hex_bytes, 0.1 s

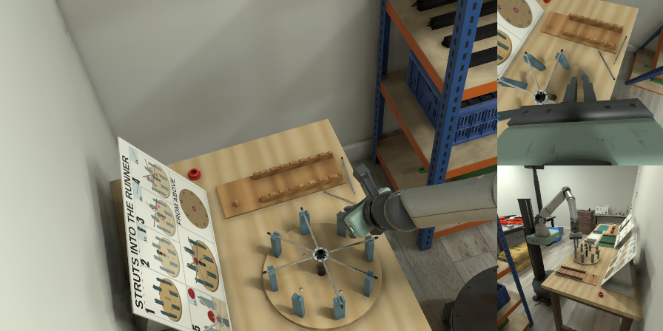R 76 1187 772, -43 76 49, 76 1 65, 11. Base. Camera 1313, -9 79 61, 99 11 0

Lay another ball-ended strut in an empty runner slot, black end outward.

8838B986976F7DB8ADE67800800800
